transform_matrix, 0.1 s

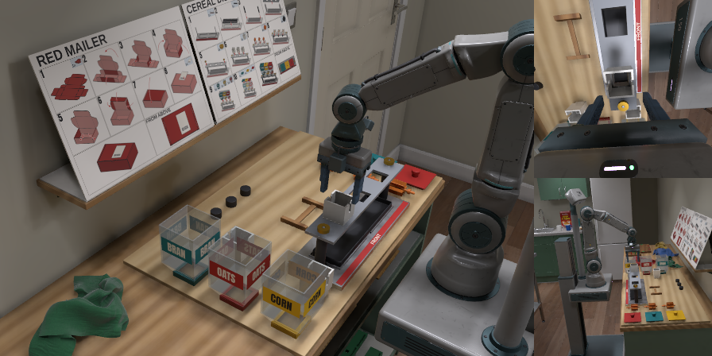R 357 78 224, 1 0 -100, -100 -2 -1, 70. Base. Camera -115 1111 967, 46 -71 -54, -82 -57 4
matrix: 0.019 -1.000 0.006 0.357 -1.000 -0.019 0.005 0.078 -0.005 -0.006 -1.000 0.224; gripper: 0.070
base: 0.000 0.000 0.000

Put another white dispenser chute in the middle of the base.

matrix: 0.017 -1.000 0.002 0.345 -1.000 -0.017 0.005 0.135 -0.005 -0.002 -1.000 0.220; gripper: 0.073
